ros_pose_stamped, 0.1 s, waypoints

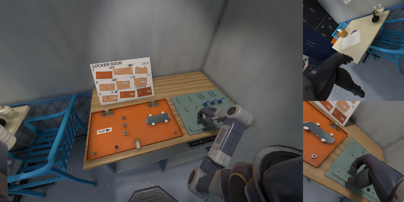R 422 -382 91, 0 0 -100, 100 6 0, 24, tips 15 28 124, 24 66 125, 7 66 125, -10 40 66, -22 39 59. L 110 605 223, 0 0 -100, -43 -90 0, 96, tips 15 12 123, 21 -106 124, 4 -106 125, -13 -107 122, -28 -104 102. Base. Camera 111 -14 667, 67 -13 -73, -19 -98 0
right_pose: {position: {x: 0.4218, y: -0.3816, z: 0.0906}, orientation: {x: -0.686, y: -0.727, z: -0.001, w: 0.002}}
right_gripper: {position: 0.0237}
right_thumb: {thumb_x: 0.0149, thumb_y: 0.0276, thumb_z: 0.1243}
right_index: {index_x: 0.0241, index_y: 0.0664, index_z: 0.1251}
right_middle: {middle_x: 0.0067, middle_y: 0.0661, middle_z: 0.1250}
right_ring: {ring_x: -0.0102, ring_y: 0.0401, ring_z: 0.0657}
right_little: {little_x: -0.0216, little_y: 0.0388, little_z: 0.0592}
left_pose: {position: {x: 0.1098, y: 0.6048, z: 0.2226}, orientation: {x: -0.976, y: 0.219, z: 0.001, w: 0.000}}
left_gripper: {position: 0.0960}
left_thumb: {thumb_x: 0.0150, thumb_y: 0.0120, thumb_z: 0.1231}
left_index: {index_x: 0.0211, index_y: -0.1057, index_z: 0.1242}
left_middle: {middle_x: 0.0040, middle_y: -0.1062, middle_z: 0.1253}
left_ring: {ring_x: -0.0126, ring_y: -0.1069, ring_z: 0.1215}
left_little: {little_x: -0.0282, little_y: -0.1044, little_z: 0.1022}
base: {forward: 0.0000, left: 0.0000, turn_left: 0.000}

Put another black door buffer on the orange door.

right_pose: {position: {x: 0.4280, y: -0.4542, z: 0.0906}, orientation: {x: -0.683, y: -0.731, z: 0.000, w: 0.000}}
right_gripper: {position: 0.0238}
right_thumb: {thumb_x: 0.0150, thumb_y: 0.0275, thumb_z: 0.1243}
right_index: {index_x: 0.0241, index_y: 0.0671, index_z: 0.1254}
right_middle: {middle_x: 0.0067, middle_y: 0.0661, middle_z: 0.1249}
right_ring: {ring_x: -0.0102, ring_y: 0.0400, ring_z: 0.0657}
right_little: {little_x: -0.0213, little_y: 0.0388, little_z: 0.0593}
left_pose: {position: {x: 0.1094, y: 0.6052, z: 0.2218}, orientation: {x: -0.975, y: 0.221, z: 0.002, w: 0.001}}
base: {forward: -0.0003, left: -0.0001, turn_left: -0.001}
